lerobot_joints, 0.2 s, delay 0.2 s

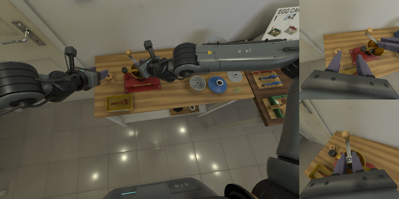R joints 100 33 -109 115 -35 -32 -54, 558 -3 1001, 64 43 -64, 56 -83 0, 21. L joints 119 56 -118 131 -48 -25 -43, 513 173 1041, 65 -26 -72, -37 -93 0, 47. Torso joints 465. Base. Camera 212 -7 1490, 31 -4 -95, -13 -99 0
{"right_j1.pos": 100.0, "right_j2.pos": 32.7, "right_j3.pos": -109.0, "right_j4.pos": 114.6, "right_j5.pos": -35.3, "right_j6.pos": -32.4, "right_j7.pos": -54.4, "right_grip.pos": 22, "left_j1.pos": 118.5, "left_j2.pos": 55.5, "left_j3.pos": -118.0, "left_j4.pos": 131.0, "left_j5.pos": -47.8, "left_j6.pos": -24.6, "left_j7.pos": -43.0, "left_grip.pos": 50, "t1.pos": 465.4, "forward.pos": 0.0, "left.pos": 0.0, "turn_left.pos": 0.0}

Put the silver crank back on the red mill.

{"right_j1.pos": 100.6, "right_j2.pos": 32.4, "right_j3.pos": -110.5, "right_j4.pos": 114.5, "right_j5.pos": -33.9, "right_j6.pos": -32.5, "right_j7.pos": -54.3, "right_grip.pos": 0, "left_j1.pos": 118.6, "left_j2.pos": 55.5, "left_j3.pos": -118.0, "left_j4.pos": 131.0, "left_j5.pos": -47.9, "left_j6.pos": -24.5, "left_j7.pos": -42.9, "left_grip.pos": 50, "t1.pos": 464.8, "forward.pos": 0.1, "left.pos": 0.0, "turn_left.pos": 0.0}
